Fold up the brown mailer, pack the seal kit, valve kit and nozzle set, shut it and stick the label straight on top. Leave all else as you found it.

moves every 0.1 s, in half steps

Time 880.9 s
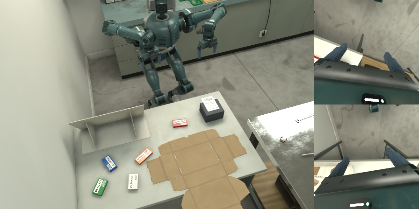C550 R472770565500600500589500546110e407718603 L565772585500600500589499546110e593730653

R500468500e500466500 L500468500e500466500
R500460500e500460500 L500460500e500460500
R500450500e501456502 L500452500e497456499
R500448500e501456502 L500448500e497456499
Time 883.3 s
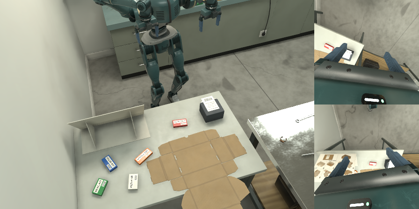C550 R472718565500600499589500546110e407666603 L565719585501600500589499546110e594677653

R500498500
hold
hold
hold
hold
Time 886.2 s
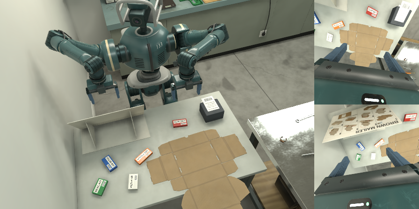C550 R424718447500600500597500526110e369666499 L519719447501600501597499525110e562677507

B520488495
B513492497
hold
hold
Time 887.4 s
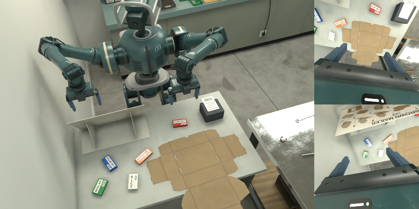C550 R404717437500600499597500525110e358673496 L516719440501600500597499524110e560677500

R415500478
R448500486
hold
hold
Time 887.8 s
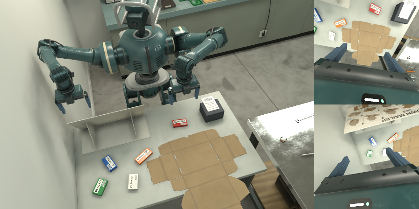C550 R392717434500600499597500525110e353677497 L516719440501600500597499524110e560677500

hold
hold
hold
L497500499
L492504497501496502500
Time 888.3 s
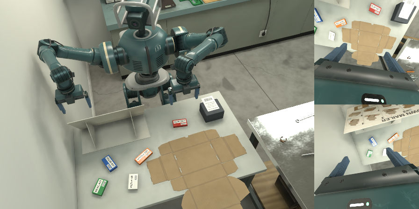C550 R392717434500600499597500525110e354677497 L516719440501600500597499524110e559677499

L479510495502490504500
L464516491501482506500
L447522489503476510500
L431528488504470512500
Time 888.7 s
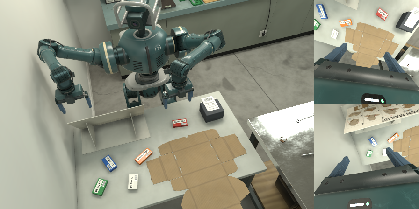C550 R392717434500600499597500525110e354677497 L509722438496600501593503536110e556679496

L417532486507464514500
L404538488509456518500
L394542491512452519500
L384544496516448519500
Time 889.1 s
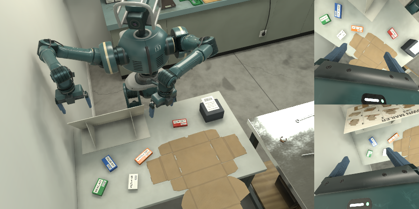C550 R393717434500600499597500525110e354677497 L486732436482598505574510567110e547683490

L375544500522444520500e444536464
L369542508526442520500e444544465
L369542515530442519500e442544469
L369540521533442517500e440542474
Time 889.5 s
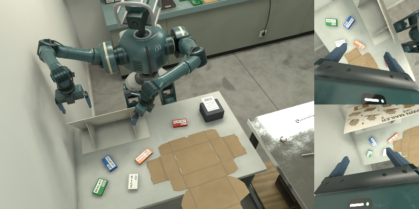C550 R392717434500600499597500525110e354677497 L462740437467594512543504590110e534691482

L374534526538444517500
L380530529539446516500
L388524532539450514500
L398518533537454511500e453536490
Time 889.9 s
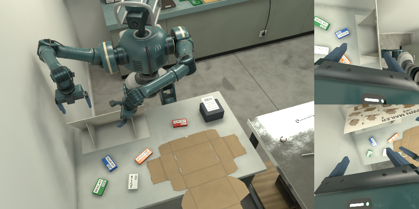C550 R392717434500600499597500525110e354677497 L436746443450584521506479598110e522699479

L412514533536460509500
L425512529532466506500
R500500500 L440508523527474504500
L455504518520482504500
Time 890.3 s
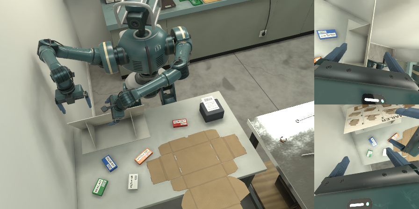C550 R392717434500600499597500525110e354677497 L419749450441576526483457588110e513705478

L472502512515488504500
L488502506
hold
hold
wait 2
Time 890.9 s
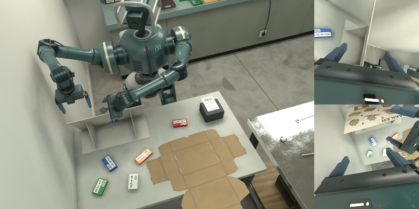C550 R392717434500600499597500525110e354677497 L415749452438574528479450584110e511706478

L497522513500498500460
L493544526500498500460
L492558533500500500460
L491558531500500500460
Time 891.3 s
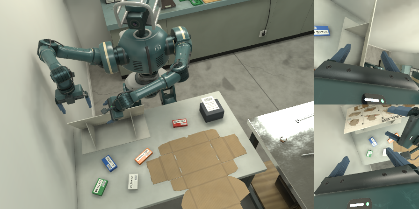C550 R392717434500600499597500525110e354677497 L414757456438574528479450584086e513709477

L492552529
L495538521
L496520511
L499506503
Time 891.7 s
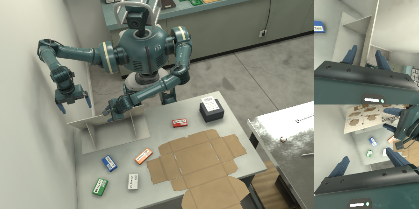C550 R392717434500600499597500525110e354677497 L413765461438574527478450584055e514712477

hold
L500500500500500500460
L500500500500500500460
L500500500500500500460
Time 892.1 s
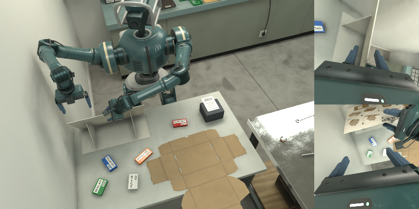C550 R392717434500600499597500525110e354677497 L413765461438574527478450584044e514712477

L500500500500500500460
L500500500500500500466
hold
hold
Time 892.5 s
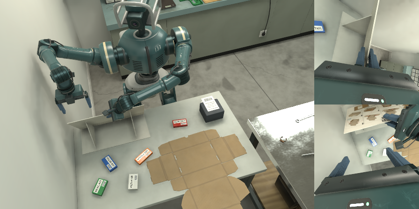C550 R392717434500600499597500525110e354677497 L413765461438574527478450584008e514712477

hold
hold
hold
L503474501
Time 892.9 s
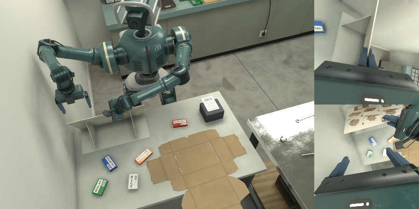C550 R392717434500600499597500525110e354677497 L413765461438574528478450584003e514712477

L506446499
L515420499498498501500
L527414500500494500500
L542418499501492502500
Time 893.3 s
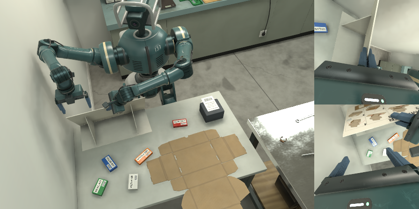C550 R392717434500600499597500525110e354677497 L417749460438574525475451584003e518703478

L556430496501490502500
L570446496501488502500
L574458496501488502500
L570472496500488500500
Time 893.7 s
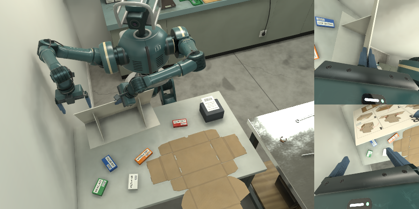C550 R392717434500600499597500525110e354677497 L432738459435574519468451581003e533695481

L558480495500490500500
L535490498
L512496501503498501500
hold
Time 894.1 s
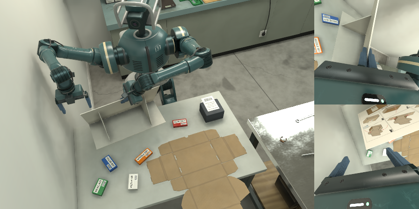C550 R392717434500600499597500525110e354677497 L438737459435574517465451580003e541693483

hold
hold
hold
B499502500
B499507500
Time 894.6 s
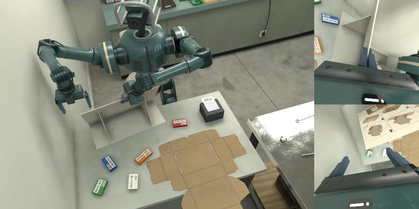C550 R393718434500600499597500525110e354677497 L438737459435574517465451580003e541693483

B499515501
B498522501
B497528501
B497532502
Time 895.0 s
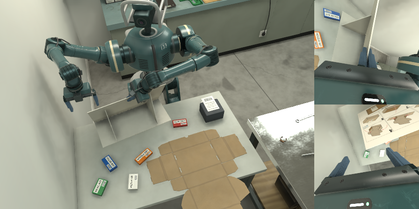C550 R402717437500600499597500525110e362677500 L448737463435574517465451580003e549693486

B497533502
B497532502
B498530501
B498526501
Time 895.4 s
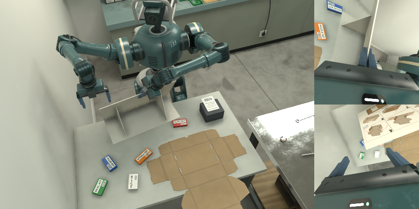C550 R416717441500600499597500526110e375677504 L461737467435574517465451580003e563693491

B498520501
B499513501
hold
hold
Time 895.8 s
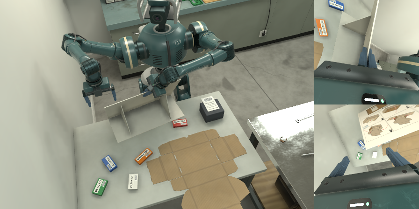C550 R421717443500600499597501526110e381677506 L466737469435574516464451580003e569693493

hold
hold
hold
hold
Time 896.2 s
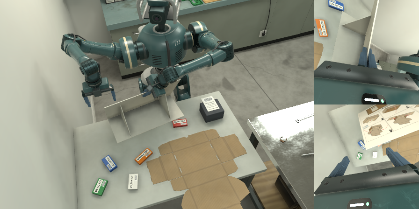C550 R420717442500600499597500526110e381677505 L466737468435574516464451580003e569693493

hold
hold
L534498496501492502500
L572498493501486502500
L599498488500482500500
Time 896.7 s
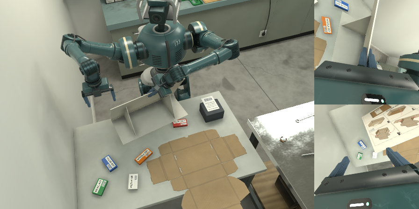C550 R420717442500600499597500526110e381677505 L473737468434574513461451578003e576693496

L606498489502480499500
L609500490502478499500
L611500489500476500500
L613498488500476500500e580498565
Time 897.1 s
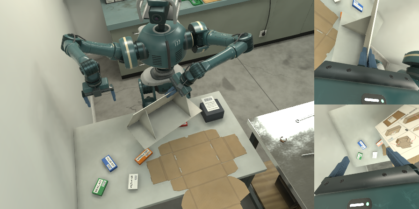C550 R420717442500600499597500526110e381677505 L496737465433574502448451570003e595692506

L613498488501478502500e572502567
L611498489501478502500
L612500491503476501500
L612498491502476499500
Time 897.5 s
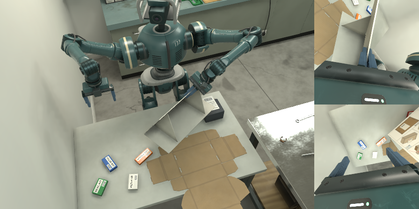C550 R421717442500600499597500526110e381677505 L523737462434574489435450558003e610694521

L614498490500476500500
L612500491500478500500
L612500491501478502500
L614498490501476502500e530514563
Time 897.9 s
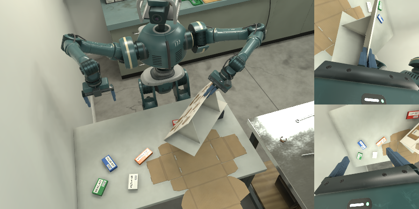C550 R421717442500600499597500526110e381677505 L544737460436574479427451548003e619699535

L612498491501476502500
L612498491498476501500
L612500491500476500500
L614500490500474500500
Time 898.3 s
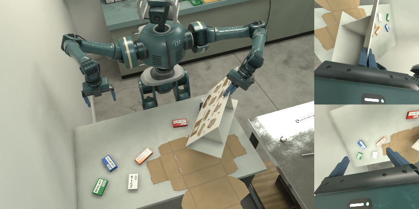C550 R421717442500600499597500526110e381677505 L571737458442574467419451532003e624702547

L614498490500474500500
L614498492499476503500
L614498492499476503500e505508524
L614500492500474500500e504504521
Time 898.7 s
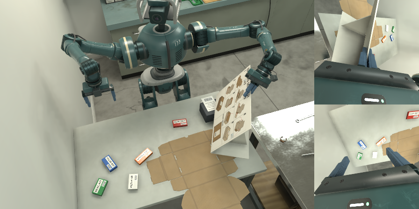C550 R421717442500600499597500526110e381677505 L596737456448574457415451517003e626705554

L612498491500474500500e502504517
L614498492498474501500e503508505
L614498492499476503500e500504500
L614500492501476502500e498502492
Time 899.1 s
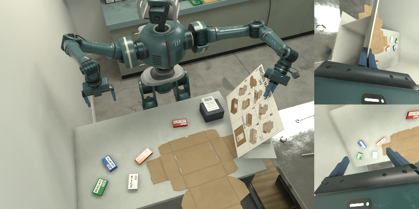C550 R421717442500600499597500526110e381677505 L617737454456574449413450503003e626706555

L612502491500474500500e497498486
L614504490500474500500e495500480
L612506491498474501500e495498471
L598512491498478501500
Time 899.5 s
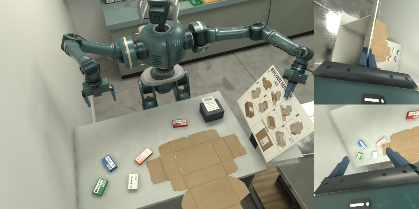C550 R421717442500600499597500526110e381677505 L645738452467574441415450485003e625706550

L581520493500480500500
L553526494500486500500
L530528496
L511518499500498500500
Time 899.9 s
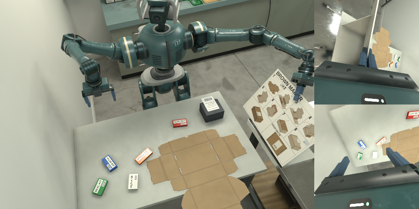C550 R421717442500600499597500526110e381677505 L655743451472573438416450479003e624708545

L503512501502498499540
L500510500504498498540
L500510500504500498540
hold
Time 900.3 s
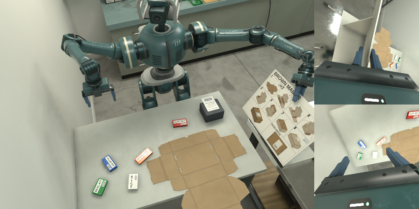C550 R421717442500600499597500526110e381677505 L655744451473573438416450478026e625708545

hold
hold
hold
hold
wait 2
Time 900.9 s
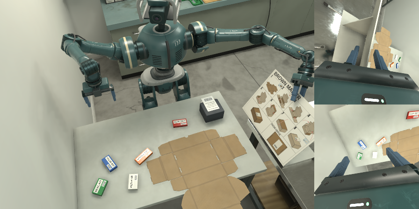C550 R421717442500600499597500526110e381677505 L655744451473574438416451478043e625708545

L512472514
L524444530
L534422541
L534418541
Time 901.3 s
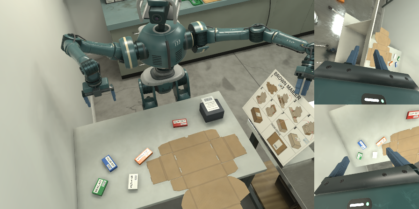C550 R421717442500600499597500526110e381677505 L659734456473574438416451478043e624705545

L518424531501504497500
L494440519502508495500
L455466505503516487500
L422488497504524482500
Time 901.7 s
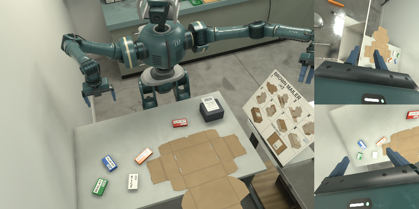C550 R421717442500600499597500526110e381677505 L660722461473575440414453481043e623700546

L402502491505530479500e508496543
L394506486505530479500e504492530
L392508485505528479500
L390508486505528479500
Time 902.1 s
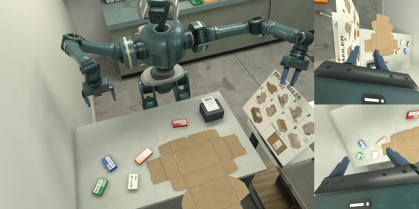C550 R421717442500600499597500526110e381676505 L639722459473581448405468499043e624699553

L393508487505530479500
L392506485505530479500
L392508485505530479500e489476479
L392508485505530479500
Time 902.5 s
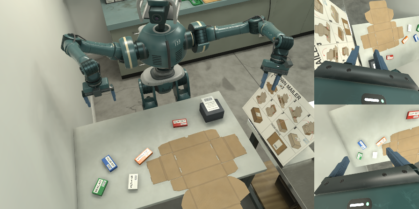C550 R421717442500600499597500526110e381677505 L616724456476587457403483518043e623696551

L393508487505528479500
L394506486505528479500
L394508486505530479500
L396506485505528479500e468464449
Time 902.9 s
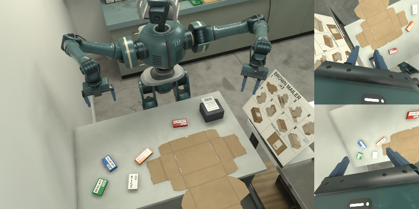C550 R421717442500600499597500526110e381677505 L593726453482592465408497539043e619690542

L403506486506526481500e463462449
L416504489505524484500
L450504494502514490500
L483502497
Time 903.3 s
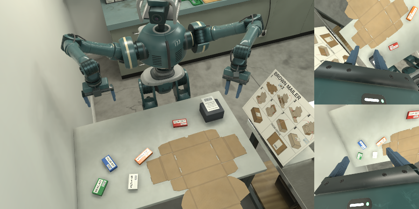C550 R420717442500600499597500526110e381677505 L574727450489595471417507555043e612684533

hold
hold
hold
hold
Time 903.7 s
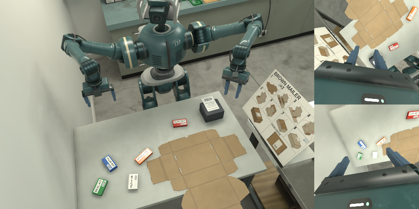C550 R421717442500600499597500526110e381677505 L573727450489595471417508555043e612684533

R499504498498502496500
R499510498499504494500e492506506
R496516497499504489500e489508510
R498520496497506486500e486512512
